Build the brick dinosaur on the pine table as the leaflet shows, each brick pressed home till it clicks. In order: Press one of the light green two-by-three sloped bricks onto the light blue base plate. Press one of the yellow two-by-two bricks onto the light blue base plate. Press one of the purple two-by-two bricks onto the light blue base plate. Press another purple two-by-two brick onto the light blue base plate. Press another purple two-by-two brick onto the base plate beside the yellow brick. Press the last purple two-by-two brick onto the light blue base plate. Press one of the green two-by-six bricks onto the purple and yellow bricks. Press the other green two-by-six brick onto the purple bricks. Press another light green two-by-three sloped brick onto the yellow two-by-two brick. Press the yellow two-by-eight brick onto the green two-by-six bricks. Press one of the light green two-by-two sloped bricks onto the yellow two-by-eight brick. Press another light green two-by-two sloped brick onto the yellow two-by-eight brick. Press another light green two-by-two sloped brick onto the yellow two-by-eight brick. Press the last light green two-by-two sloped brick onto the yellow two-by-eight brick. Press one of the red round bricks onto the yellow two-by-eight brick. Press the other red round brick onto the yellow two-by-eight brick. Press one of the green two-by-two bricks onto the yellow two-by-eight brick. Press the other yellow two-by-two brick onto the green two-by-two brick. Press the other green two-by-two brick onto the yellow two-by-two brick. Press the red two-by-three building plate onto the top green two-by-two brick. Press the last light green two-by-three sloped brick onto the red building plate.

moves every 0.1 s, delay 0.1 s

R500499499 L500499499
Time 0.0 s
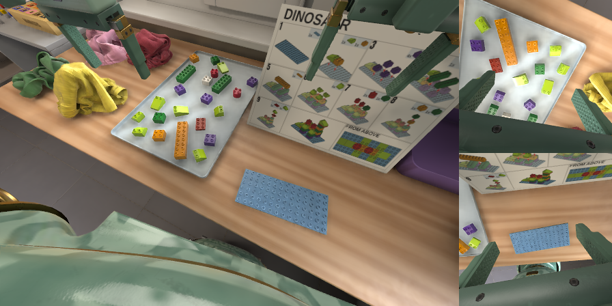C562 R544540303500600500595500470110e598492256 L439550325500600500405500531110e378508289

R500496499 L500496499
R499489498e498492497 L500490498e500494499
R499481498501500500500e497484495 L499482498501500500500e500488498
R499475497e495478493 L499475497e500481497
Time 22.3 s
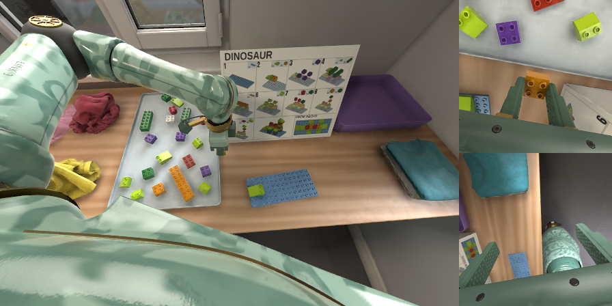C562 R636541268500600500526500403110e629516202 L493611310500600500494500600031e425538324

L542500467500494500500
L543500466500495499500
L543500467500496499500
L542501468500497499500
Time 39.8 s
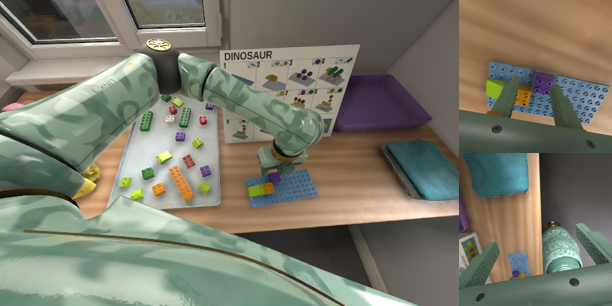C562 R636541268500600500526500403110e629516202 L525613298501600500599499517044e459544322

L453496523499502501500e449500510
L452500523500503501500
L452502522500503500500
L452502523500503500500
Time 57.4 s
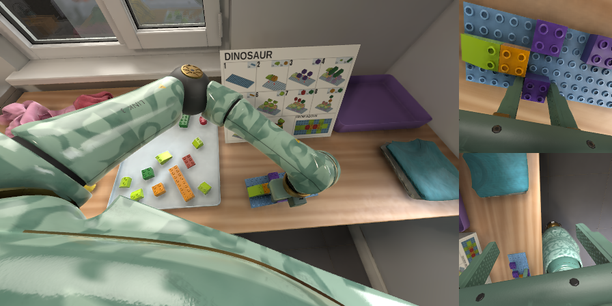C562 R636541268500600500526500403110e629516202 L536624278500600500598500518035e476553313

L498482500
L486475502
L472473505500499500509
L459479509500496500500
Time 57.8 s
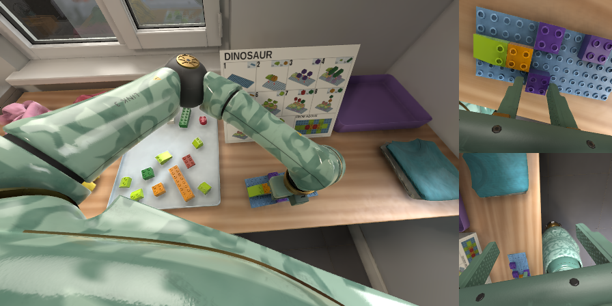C562 R636541268500600500526500403110e629516202 L532616279500600500598500518035e471545318

L451488513499494501500e455489518
L447495516499492501500e448496516
L447499518499490500500
L449501521499488500500
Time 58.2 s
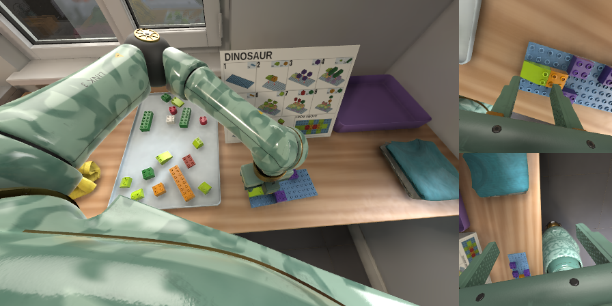C562 R636541268500600500526500403110e629516202 L509612286501600499595499530044e449542325

L451501525498486500500
L453501529498483500500
L456501532498482500500
L460501537498481500500
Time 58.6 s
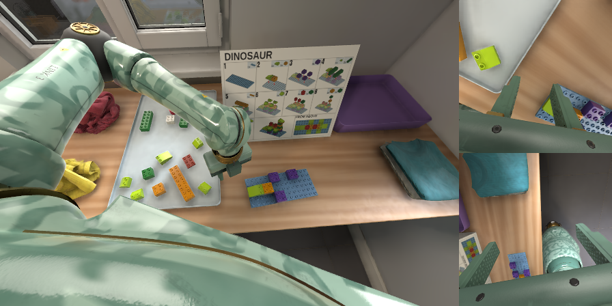C562 R636541268500600500526500403110e629516202 L488612298503600497586499552044e421541323

L464501540499481500500
L469501544499481499500
L474501547499481499500
L479501550499481499500
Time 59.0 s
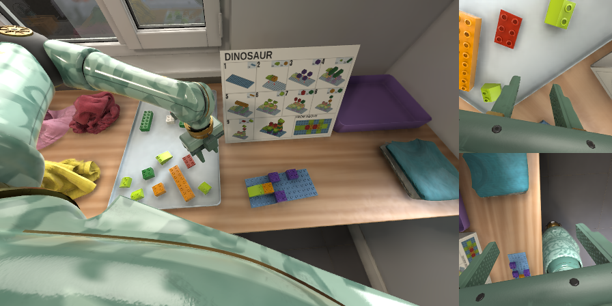C562 R636541268500600500526500403110e629516202 L475613314505600496570500572044e402540316

L484500552499481499500
L489500553500481499500
L494500554500481498500
L499500555500482498500
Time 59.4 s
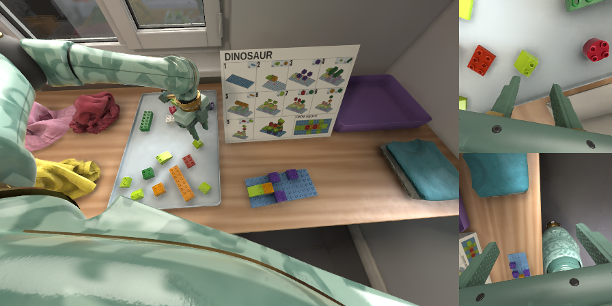C562 R636541268500600500526500403110e629516202 L469613337508600496546500589044e399540315

L503501555500484499500
L506502555500486499500
L509502553501489499500
L510504548501491499500
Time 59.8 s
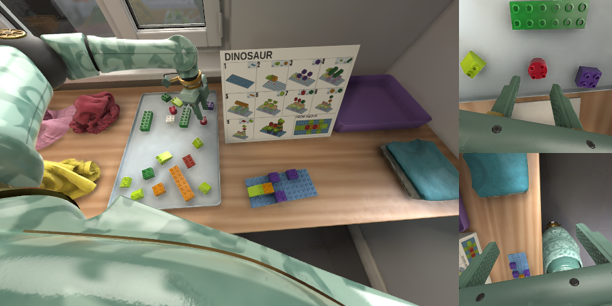C562 R636541268500600500526500403110e629516202 L470614364511599496523501597044e410542320

L511505541501493499500
L509508528501496500500
L506508515502498500500
L503505506
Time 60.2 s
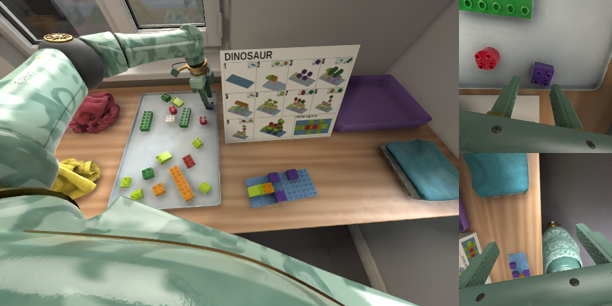C562 R636541268500600500526500403110e629516202 L472617376512599497516501599044e422546323

hold
hold
hold
hold
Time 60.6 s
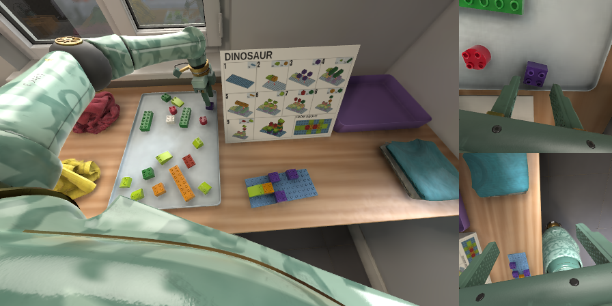C562 R636541268500600500526500403110e629516202 L473618377512599499515500599044e423546323

hold
hold
L500499499
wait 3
L499503499500501500500
L498507499500502500500
L498511499
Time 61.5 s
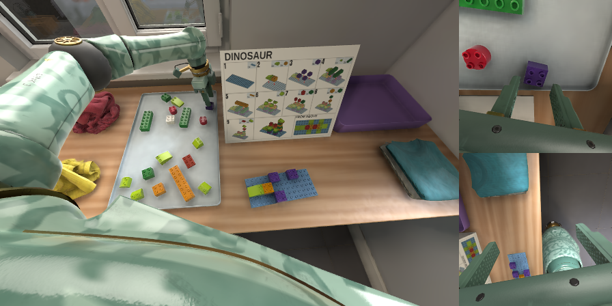C562 R636541268500600500526500403110e629516202 L473619377512599498516500599044e422547323

L498512499500501500500
L499510499
L500506499
hold
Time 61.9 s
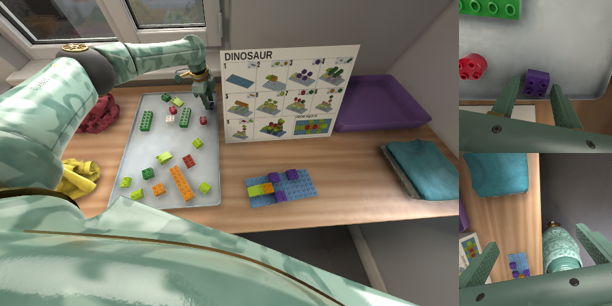C562 R636541268500600500526500403110e629516202 L472624376512599498518500598044e423549323

hold
L499499500500500500460
L499500500500500500460
L500500500500500500469
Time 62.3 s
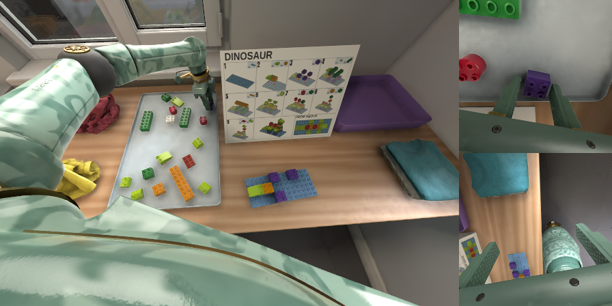C562 R636541268500600500526500403110e629516202 L472624377512599498518500598031e423549323

hold
hold
hold
L500492499e499492502
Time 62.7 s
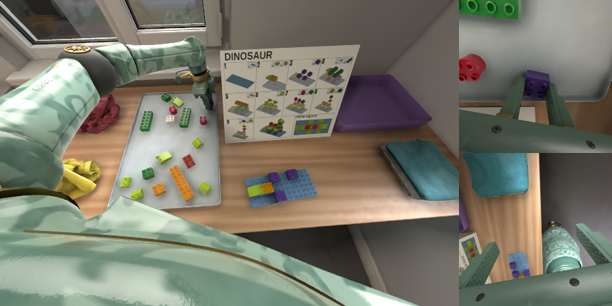C562 R636541268500600500526500403110e629516202 L472624377512599498518500598031e423549323

L499483497
L498474488
L497471475
L496477462499500500500
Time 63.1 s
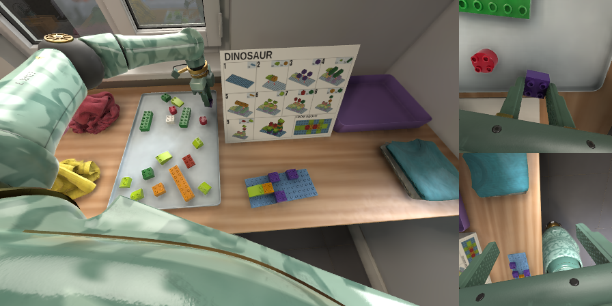C562 R636541268500600500526500403110e629516202 L472614371512599499518499598031e416542322

L497486451
L499494447
L501498446
L505500445
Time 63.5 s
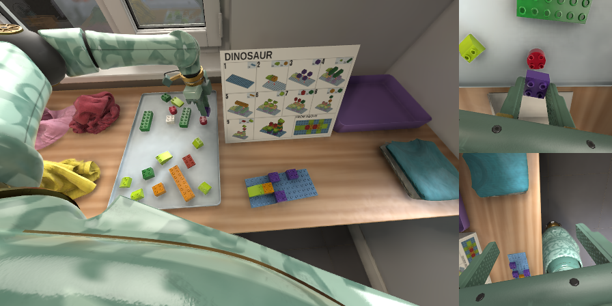C562 R636541268500600500526500403110e629516202 L472610347512599499518499598031e403539317

L508501446e491495496
L511501447499501501500
L514500448499502501500
L518500448499507500500
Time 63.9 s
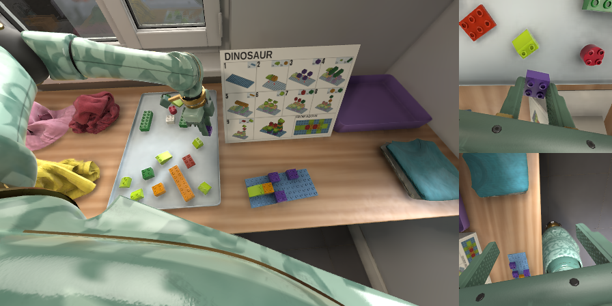C562 R636541268500600500526500403110e629516202 L478610324511599499520499598031e402537317

L522501450499513500500
L526501453499517500500
L530501456499519500500
L535500460499519500500
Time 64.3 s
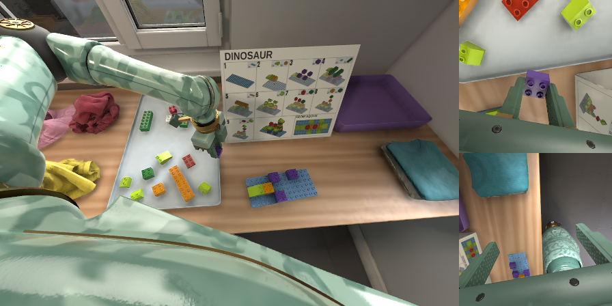C562 R636541268500600500526500403110e629516202 L488611307511599495541500591031e414539322

L538500463500519500500
L541500467500519499500
L543500471500519499500
L545500474500519500500
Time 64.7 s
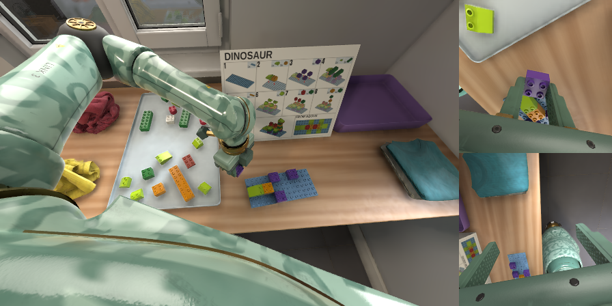C562 R636541268500600500526500403110e629516202 L509611291508599492568500573031e438540325

L548500477500519500500
L550500481500519499500
L550500485500519499500
L550501488500519499500
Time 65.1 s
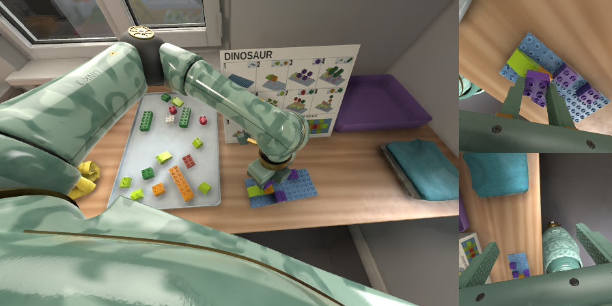C562 R636541268500600500526500403110e629516202 L531611283505599490587501550031e462543321

L550502490500519499500
L546504493500519499500
L539505495500518499500
L526507498500514499500
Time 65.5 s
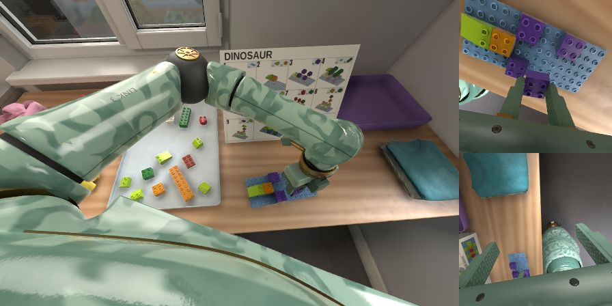C562 R636541268500600500526500403110e629516202 L549613280502599488597501524031e480547312

L514507500500509499500
L506504501501504499500
hold
hold
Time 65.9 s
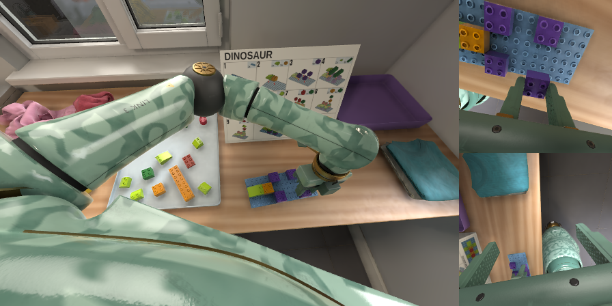C562 R636541268500600500526500403110e629516202 L552615280502599488598500518031e484549309

L499500501
hold
hold
hold
L500500501
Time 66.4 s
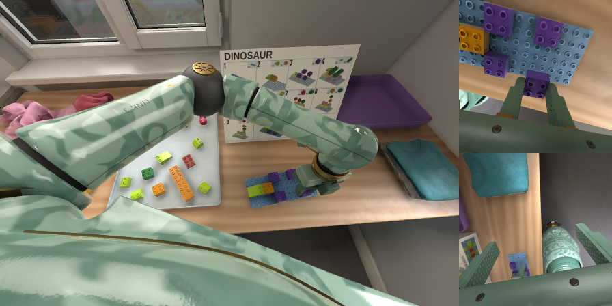C562 R636541268500600500526500403110e629516202 L552615281502599488598500519031e483549309

hold
L499500500
hold
hold
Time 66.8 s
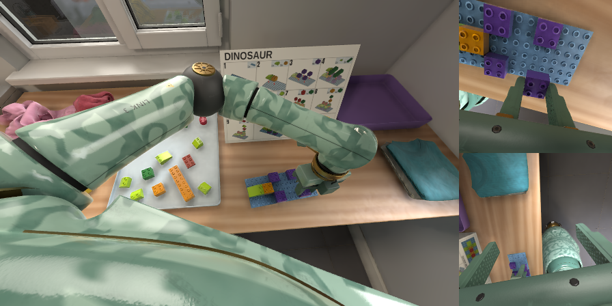C562 R636541268500600500526500403110e629516202 L552615281502599488598500519031e483549309

L500506500
L500512500
L499512500
L499509500500501499500
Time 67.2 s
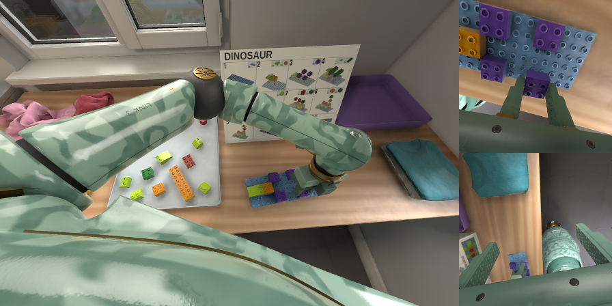C562 R636541268500600500526500403110e629516202 L552619281502599488598501519031e483552309

L500507500
L500505499
L500504499
L500504500
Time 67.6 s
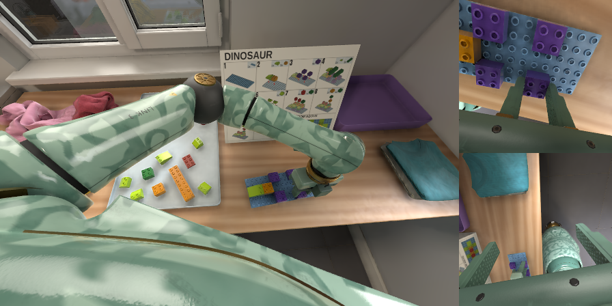C562 R636541268500600500526500403110e629516202 L552622281502599488598500518031e483554308

L500507500
L500510500
L500511500
L500514500
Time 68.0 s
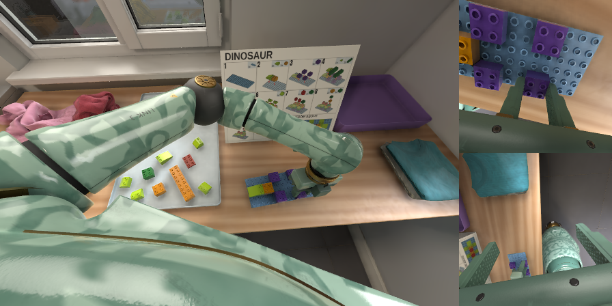C561 R636541268500600500526500403110e629516203 L552623281503599488598500518031e483555308

L500514500
hold
hold
hold
L499505500
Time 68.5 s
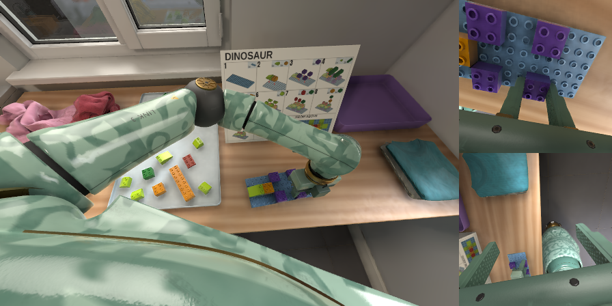C561 R636541268500600500526500403110e629516203 L552624281502599488598500518031e483556308

L499501500500500500510
L499500500500500500504
L500499499
hold
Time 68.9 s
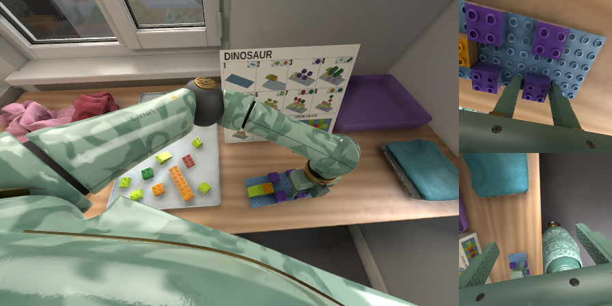C562 R636541268500600500526500403110e629516202 L551624281502599488598500518035e483555308

hold
hold
hold
hold
L500492500
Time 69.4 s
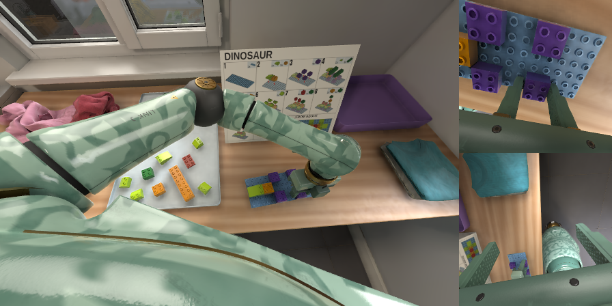C562 R636541268500600500526500403110e629516202 L552624281502599488598500518035e483555308

L498483501
L488474506
L476471511500500500509
L464479518
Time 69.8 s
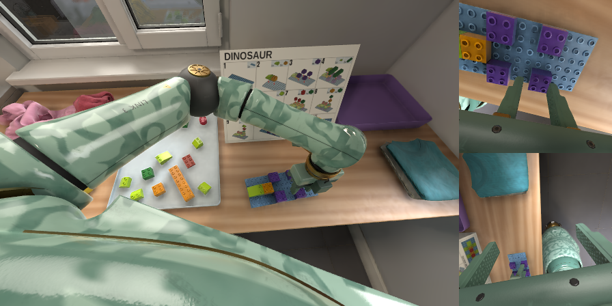C562 R636541268500600500526500403110e629516202 L545613284503599489598499518044e478549313

L455489523500500501500
L451497525
L451500525500501501500
L451501525
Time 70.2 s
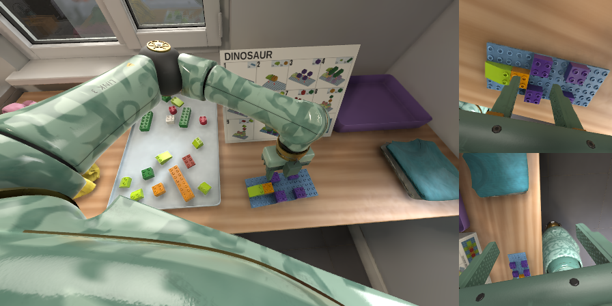C562 R636541268500600500526500403110e629516202 L527611294503599489598499517044e458546322

L450501526501501501500
L450501526
L450501526501502501500
L451501525502502501500
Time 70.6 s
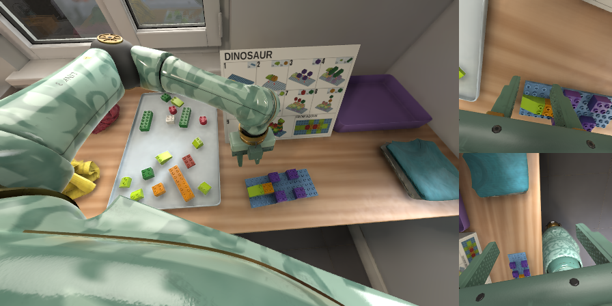C562 R636541268500600500526500403110e629516202 L503612306502600491599499515044e435545325

L451501525502502501500
L450501526
L451501526502502501500
L451501526
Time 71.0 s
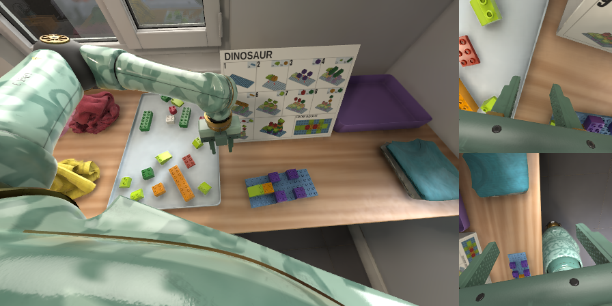C562 R636541268500600500526500403110e629516202 L481612317501600493599500513044e412544320

L451501525502502500500
L452501525502502500500
L452501526502502501500
L452501526502501501500
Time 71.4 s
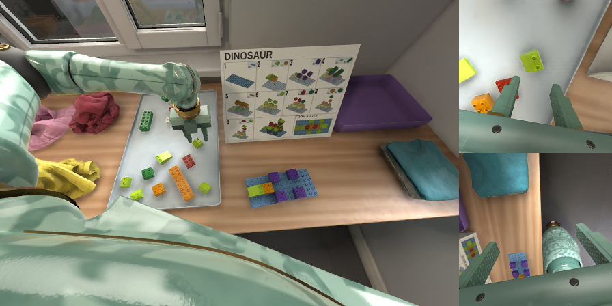C562 R636541268500600500526500403110e629516202 L460613328501600496600500510044e394544311

L452501525502501500500
L452501525502502500500
L452501526
L452501526502501501500
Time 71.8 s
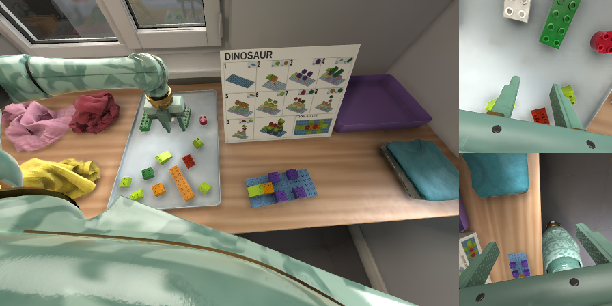C562 R636541268500600500526500403110e629516202 L438613339501600498600500508044e382542301

L452500526
L453501525501501500500
L453502525501501500500
L457504523
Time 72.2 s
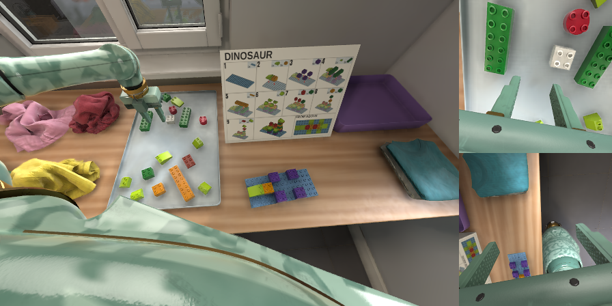C562 R636541268500600500526500403110e629516202 L420614348500600498600500506044e376541295

L464506519502500500500
L476509513
L487508507
L495505503
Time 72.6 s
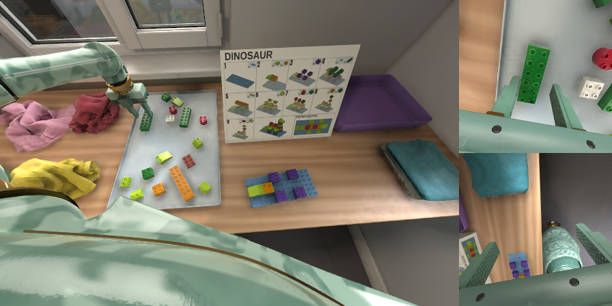C562 R636541268500600500526500403110e629516202 L408617354501600500600499506044e375542293

hold
hold
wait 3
L501499499
hold
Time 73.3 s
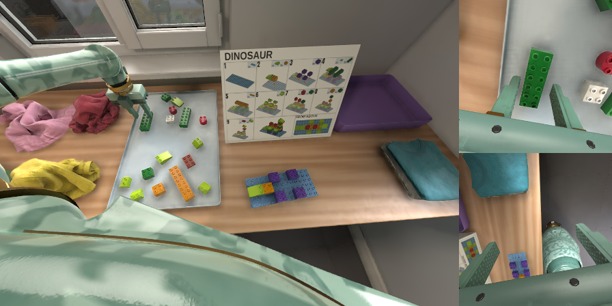C562 R636541268500600500526500403110e629516202 L408618354500600500600500506044e375542293

hold
hold
L499503499
L499507498
L499510498
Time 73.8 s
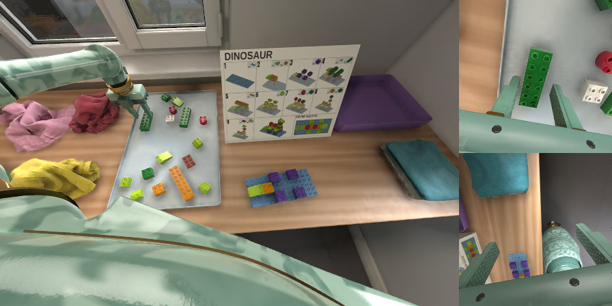C562 R636541268500600500526500403110e629516202 L408619354500600500600500506044e375543293

L499512499
L499510499e503500504
L499506500
hold
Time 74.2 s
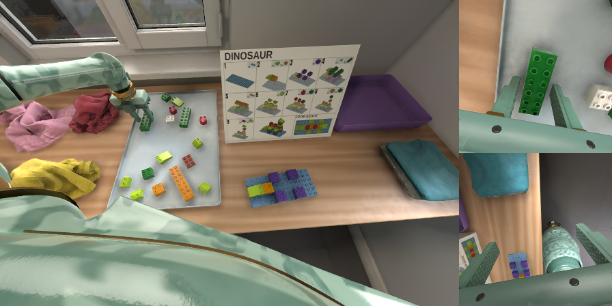C562 R636541268500600500526500403110e629516202 L408623354500600500600500506044e376543294

hold
hold
L500499499500500501460
L500500499500500501460
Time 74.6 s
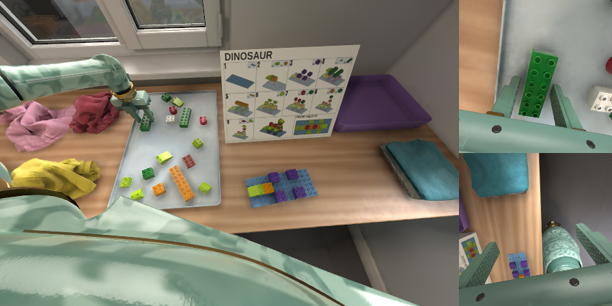C562 R636541268500600500526500403110e629516202 L407624354500600500600500506039e376543294

L500500500500500500461
L500500500
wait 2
L500492500
L502483499
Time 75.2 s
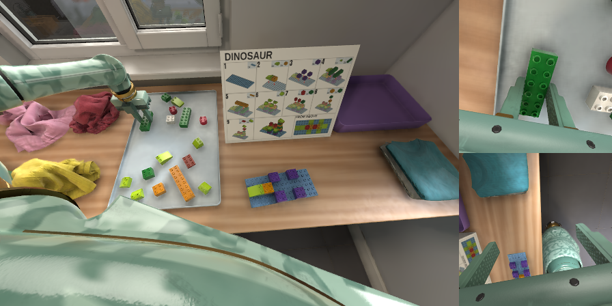C562 R636541268500600500526500403110e629516202 L408623354500600500600500506031e376543294

L509474494
L519470488
L532476481
L541487476
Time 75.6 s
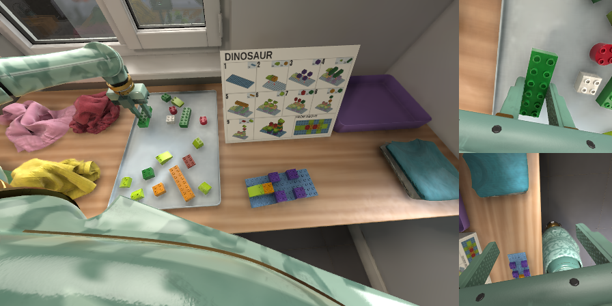C562 R636541268500600500526500403110e629516202 L414612351500600501600500507031e375540293

L545494474
L547498473
L547499473499499500500
L546500473e517501519
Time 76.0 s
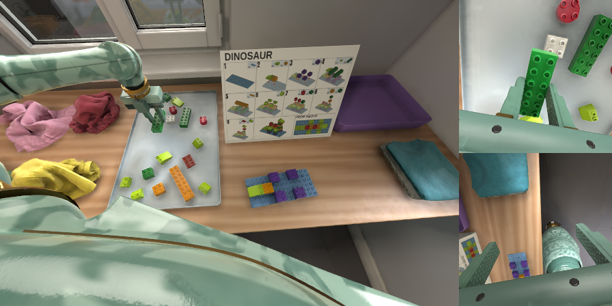C562 R636541268500600500526500403110e629516202 L434610340499600501600501507031e379542298

L546499474499499499500
L546499474499498499500
L546499473500498500500
L546499473500498500500
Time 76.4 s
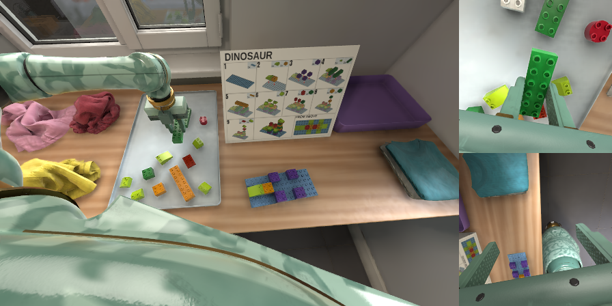C562 R636541268500600500526500403110e629516202 L454610329500600500600500509031e389543308

L546499474
L545499474499498500500
L545499473500498500500
L546499474500498500500
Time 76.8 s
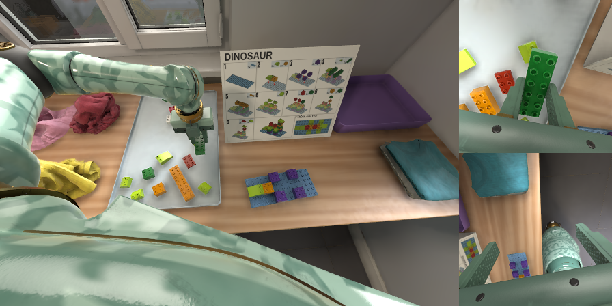C562 R636541268500600500526500403110e629516202 L475610318499600500599501512031e406544318

L546498474500498500500
L546498474500498500500
L545499474500498499500
L545499474
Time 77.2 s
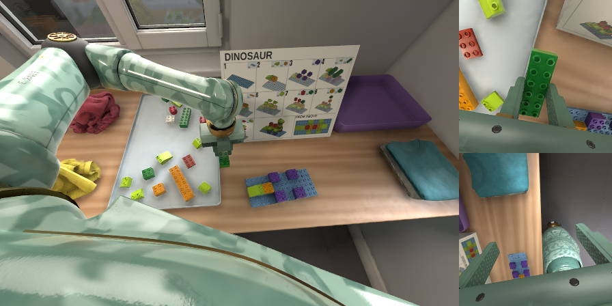C562 R636541268500600500526500403110e629516202 L498610305499600500599501515031e430544325

L546499474500499499500
L546499474500499500500
L546499474500499500500
L545500475500499499500
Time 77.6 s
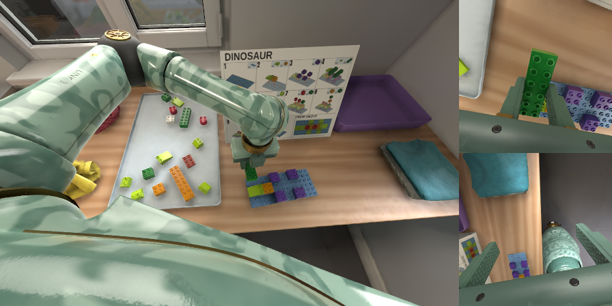C562 R636541268500600500526500403110e629516202 L518609294499600500599501517031e454544323

L540503477500499499500
L534505481
L523507488
L512508494
